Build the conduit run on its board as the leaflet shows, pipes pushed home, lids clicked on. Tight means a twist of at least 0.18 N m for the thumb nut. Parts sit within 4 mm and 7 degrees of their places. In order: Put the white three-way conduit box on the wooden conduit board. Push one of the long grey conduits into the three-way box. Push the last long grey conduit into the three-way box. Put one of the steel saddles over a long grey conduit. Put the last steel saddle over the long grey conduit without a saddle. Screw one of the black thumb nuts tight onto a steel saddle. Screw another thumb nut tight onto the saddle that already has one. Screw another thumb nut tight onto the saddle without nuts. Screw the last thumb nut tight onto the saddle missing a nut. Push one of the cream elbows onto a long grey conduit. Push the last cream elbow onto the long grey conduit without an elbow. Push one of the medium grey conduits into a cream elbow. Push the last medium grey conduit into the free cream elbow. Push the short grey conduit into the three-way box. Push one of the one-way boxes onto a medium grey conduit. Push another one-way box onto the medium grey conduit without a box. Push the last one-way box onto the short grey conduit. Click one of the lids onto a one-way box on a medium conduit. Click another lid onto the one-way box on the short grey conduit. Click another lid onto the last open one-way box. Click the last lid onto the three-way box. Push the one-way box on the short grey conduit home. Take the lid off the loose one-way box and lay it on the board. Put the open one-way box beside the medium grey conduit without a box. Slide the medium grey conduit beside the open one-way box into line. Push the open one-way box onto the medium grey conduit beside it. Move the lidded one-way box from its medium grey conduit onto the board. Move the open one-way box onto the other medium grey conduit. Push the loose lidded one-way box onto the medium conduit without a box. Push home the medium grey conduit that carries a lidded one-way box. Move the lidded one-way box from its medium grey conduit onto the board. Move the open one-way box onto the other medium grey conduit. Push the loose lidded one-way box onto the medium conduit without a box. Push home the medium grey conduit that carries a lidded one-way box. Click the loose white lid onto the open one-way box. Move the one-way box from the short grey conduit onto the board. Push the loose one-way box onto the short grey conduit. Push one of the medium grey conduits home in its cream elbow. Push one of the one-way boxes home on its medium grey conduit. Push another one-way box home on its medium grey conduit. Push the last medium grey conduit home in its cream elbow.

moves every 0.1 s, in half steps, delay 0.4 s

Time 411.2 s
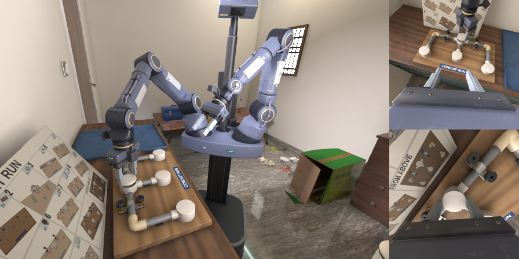C521 R444607382500600500537500593058e451509450 L507568413442572461443499582059e594477466

R502518505
R503524506
R502526508
R502528508
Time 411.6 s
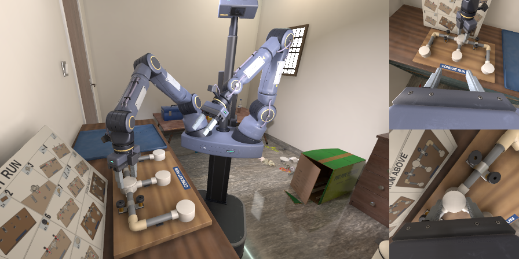C521 R444608382500600499537501593058e451510449 L507568413442572461443499582059e594477466

hold
hold
R502514505
R503504504500500500510
R503500504
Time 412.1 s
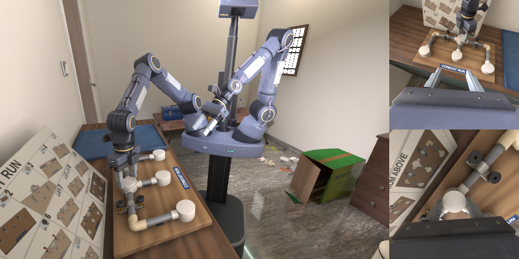C521 R444608382499600499537501593058e451510449 L508568413442572461443499582059e594477466

hold
hold
R502496501
R502492501
R503488499
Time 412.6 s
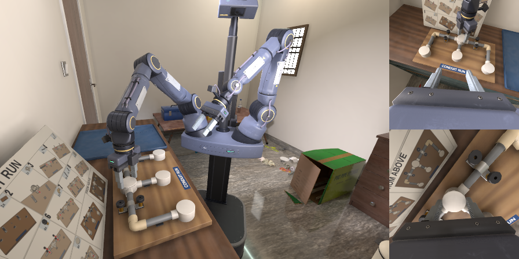C521 R444609382499600499537501593068e451509450 L507568412442572461443499582059e594477466

R503490499
R502494501
R501496503
R501496503500500500464
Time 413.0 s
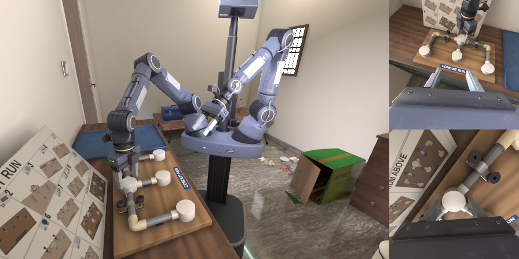C521 R444607382499600499537501593068e451509450 L507568413442572461443499582059e594477466

hold
hold
hold
hold
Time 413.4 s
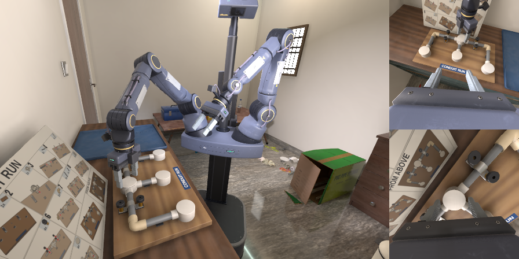C521 R444607382500600499537501593068e451509450 L507568413442572461443499582059e594477466

hold
R502500501
R502504501
R502508501
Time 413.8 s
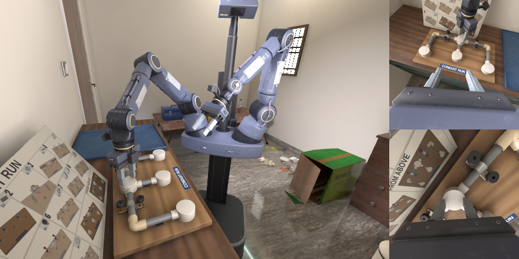C521 R444607382500600499537501593032e451509450 L507568413442572461443499582059e594477466

R501510503
R501510503
R502514501
R502520501
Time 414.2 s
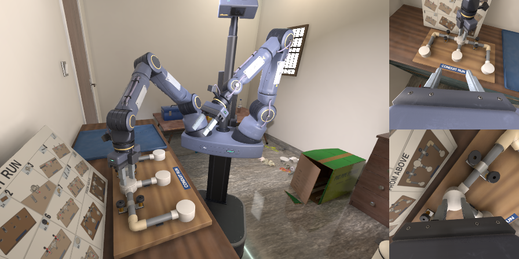C521 R444608382500600499537501593032e451509450 L507568413442572461443499582059e594477466

R501522503
R501522503
hold
hold
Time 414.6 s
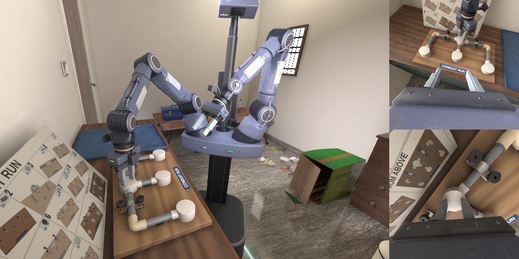C521 R444608382499600499537501593032e451510449 L507568413442572461443499582059e594477466

R503496504 L489522492501500498460
R503470511499496502540 L477548483501500498460
R509452530497490501540 L468570476502500496460
R517448557497484501540 L464580474500500496500
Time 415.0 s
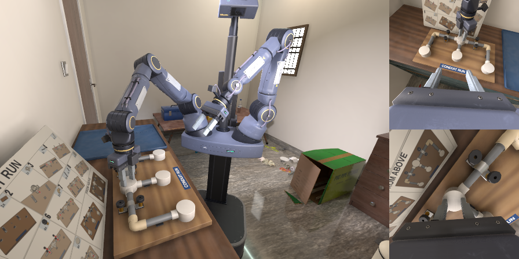C521 R444608382500600500537500593032e451510449 L507568413442572461443499582059e594477466

R522464580500478500540 L462586470502498496500
R527476597500474500500 L462588470502498496500
R528484599500472500500 L467586473502500496500e399552468
R529484602503470499500 L472584476501500498500
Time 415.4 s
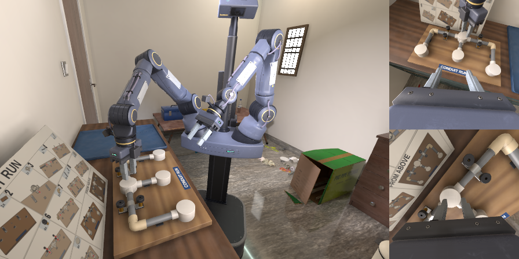C521 R446600390499600499529501596055e452503457 L499585407445574461443500582059e575480461

R530484600503470499500 L478578481501500498460
R530484605502470501500 L484572487500500500466
R529484602500470500500 L492552493
R529486602501472498500 L498534499
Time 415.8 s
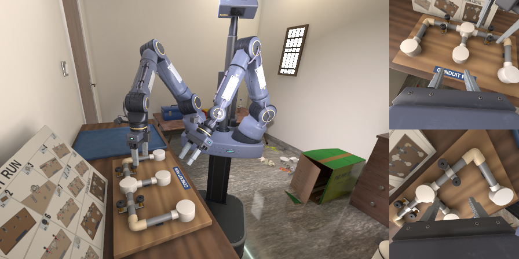C521 R453596412500600499507501600073e454492473 L492604401447576462442500582026e553491455

R525496589503476499500 L500518500
R522510569503480499500 L502510501
R513532539503488499500 L504508500
R506548519500494500500 L508510502
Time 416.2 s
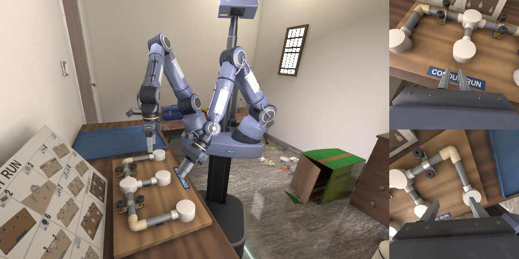C521 R458594431500600499488501599073e460485491 L490613399447576462442500582004e541500452

R503542506 L512514504
R504524502 L513520505
R503512499 L517524507
R503506499 L519528508
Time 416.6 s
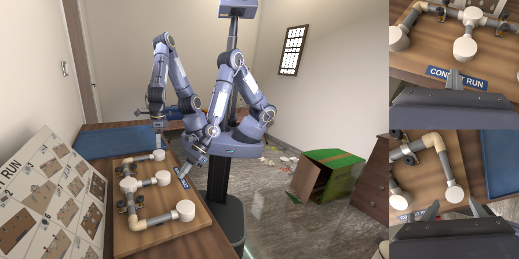C521 R461600441500600500478500598073e460484494 L490615399446575462443500582000e540501452

R502502501 L520530509
L520532509
hold
hold
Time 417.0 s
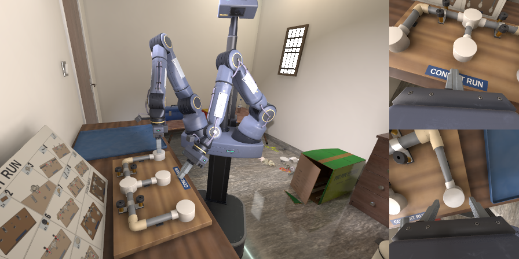C521 R461604441500600500478500598073e458485491 L490615399444573461443500582000e539502453

R502518501
R502536501500502500500
R503540499
R503534499
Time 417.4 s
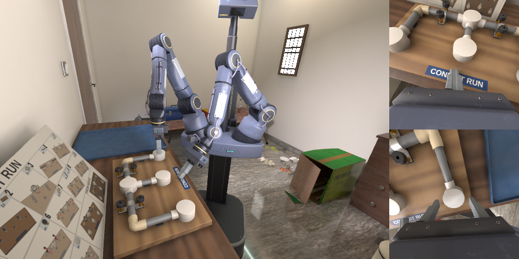C521 R461604441500600500478500598073e458485491 L490615399443572461443500582000e538502454

R502524501
R502512501
R502504501
R500502500
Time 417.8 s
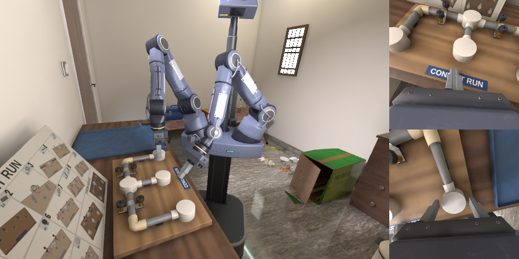C521 R461613441500600500479500598073e455489483 L490615399443572461443500582000e538502454

hold
hold
R503498499502500501460
R503498499502500501460
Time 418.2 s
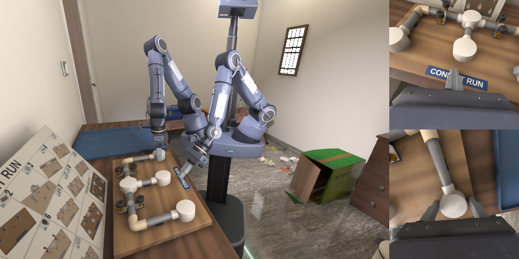C521 R461615441500600500479500598073e454490481 L490615399443572461443500582000e538502454

R502498501500500500460
hold
R504498502500500500460
R504498500500500500490
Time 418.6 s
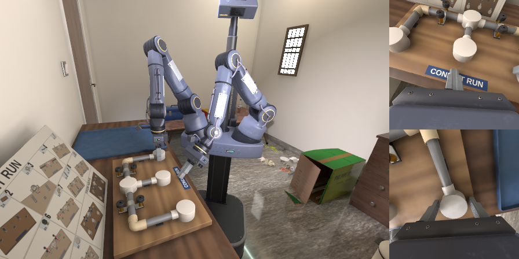C521 R461615441500600500479500598073e454490481 L490615399443572461443500582000e538502454

R503498499500500500490
R502500501500500500490
R502500501
hold
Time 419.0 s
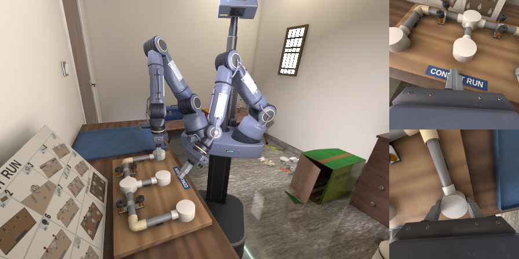C521 R461615441500600500479500598060e454490481 L490615399443572461443500582000e538502454

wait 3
R495498497
R488498493
R486498492500502500500
R488498493
hold
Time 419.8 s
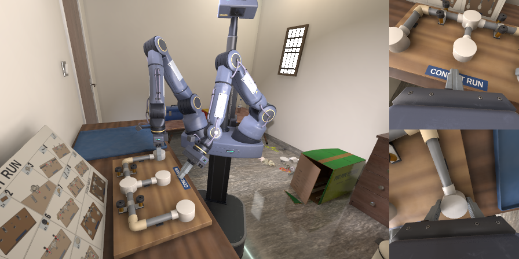C521 R461615441500600500479500598060e454490481 L490615399443572461443500582000e538502454

R489498492
hold
hold
R498498495
